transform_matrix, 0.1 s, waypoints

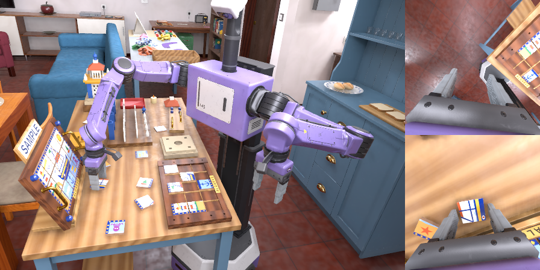R 588 -153 23, 0 -1 -100, 74 67 0, 67. L 340 421 192, 0 0 -100, -4 -100 0, 67. Base. Camera 979 725 733, -65 -59 -48, -70 71 6
right matrix: -0.671 0.741 0.001 0.588 0.741 0.671 -0.005 -0.153 -0.004 -0.003 -1.000 0.023; gripper: 0.067
left matrix: 0.999 -0.043 -0.005 0.340 -0.043 -0.999 0.000 0.421 -0.005 0.001 -1.000 0.192; gripper: 0.067
base: 0.000 0.000 0.000

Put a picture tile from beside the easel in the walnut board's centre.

right matrix: -0.676 0.737 0.001 0.588 0.737 0.676 0.002 -0.153 0.001 0.002 -1.000 0.018
left matrix: 0.999 -0.046 -0.004 0.340 -0.046 -0.999 0.000 0.420 -0.004 0.000 -1.000 0.192
